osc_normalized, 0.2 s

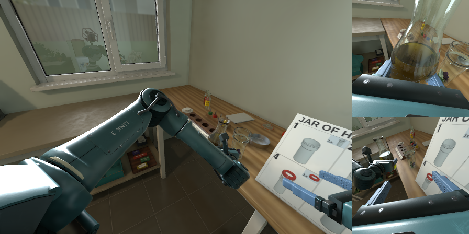R 468 -143 182, 69 60 -40, 66 -75 0, 110. L 578 126 101, 82 49 -30, 48 -87 -12, 73. Base. Head 30 30. Camera 108 45 497, 75 43 -50, 50 -87 0

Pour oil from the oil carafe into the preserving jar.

[0.000, 0.000, 0.000, 0.000, 0.000, 0.000, -1.00, 0.136, 0.100, -0.028, 0.173, 0.099, 0.002, -0.15, 0.000, 0.000, 0.000, 0.000, 0.000]
